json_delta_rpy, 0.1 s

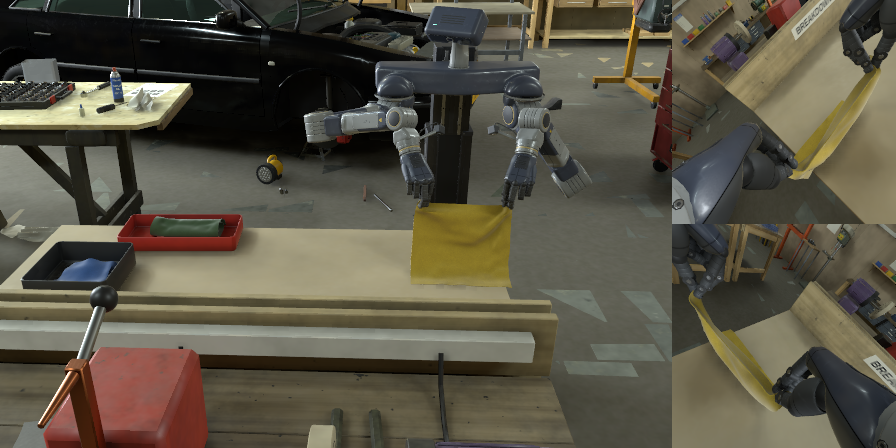R 536 -142 1022, -6 5 -100, 94 33 -4, 0, tips 13 41 125, 23 48 125, 4 51 125, -10 43 56, -22 42 51. L 539 92 1022, -7 -5 -100, -93 35 5, 0, tips 14 -45 124, 27 -48 125, 6 -51 126, -10 -42 56, -22 -42 51. Base. Camera 2216 -307 1744, -90 -4 -43, -4 100 -1

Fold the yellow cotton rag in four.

{"right": {"position": {"x": -7.3, "y": 0.2, "z": -4.6}, "rotation": {"roll": 0.0, "pitch": 0.4, "yaw": 0.0}}, "left": {"position": {"x": -7.4, "y": 0.1, "z": -4.7}, "rotation": {"roll": 0.1, "pitch": 0.5, "yaw": 0.0}}}
